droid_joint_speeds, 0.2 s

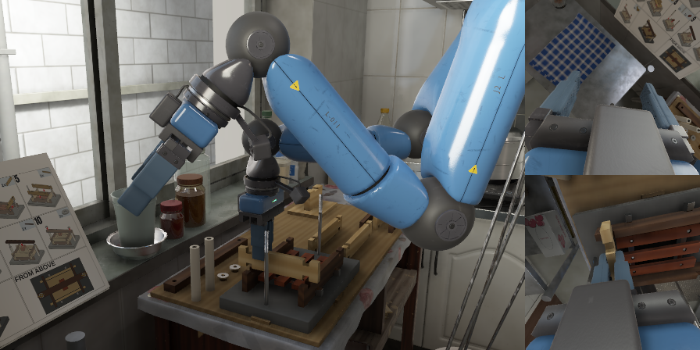R joints -40 27 70 1 -97 43, 472 121 120, -1 0 -100, -5 -100 0, 11. L joints 31 8 131 -1 -99 0, 475 465 335, 55 34 -76, 53 -85 0, 94. Torso joints 800. Base. Camera 97 915 496, 42 -88 -24, -90 -43 1

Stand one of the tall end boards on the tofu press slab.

[-0.01, -0.03, 0.00, -0.03, 0.07, 0.01, 1.00, 0.00, 0.00, 0.00, 0.00, 0.00, 0.00, 0.00, 0.000, 0.000, 0.000, 0.00]
